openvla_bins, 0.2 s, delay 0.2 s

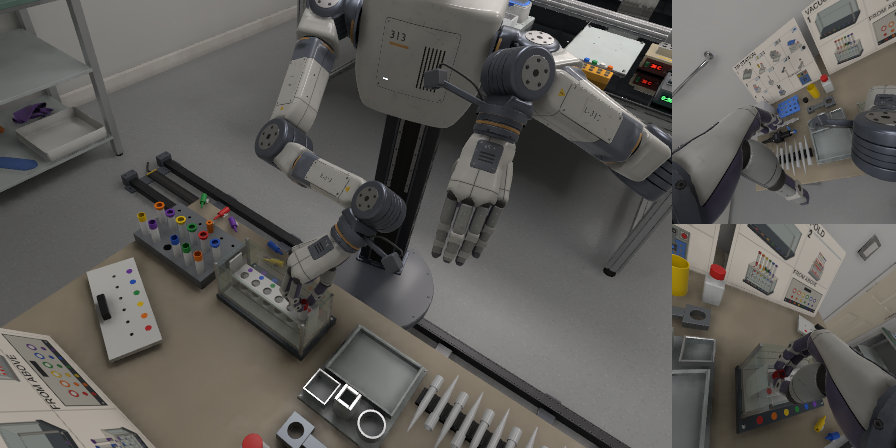R -56 139 831, -19 74 64, -91 11 -41, 7, tips 15 36 124, 24 59 124, 7 57 125, -10 43 56, -22 42 51. L 168 1 676, -9 70 71, 37 -63 68, 96, tips 15 12 123, 21 -106 124, 4 -106 125, -13 -107 122, -28 -104 102. Camera 1593, 9 -70 -71

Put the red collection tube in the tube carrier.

128 129 129 128 128 128 0 128 128 128 128 128 128 128 128 128 128 128 128 128 128 128 128 128 128 128 128 128 255 128 128 128 128 128 128 128 128 128 128 128 128 128 128 128
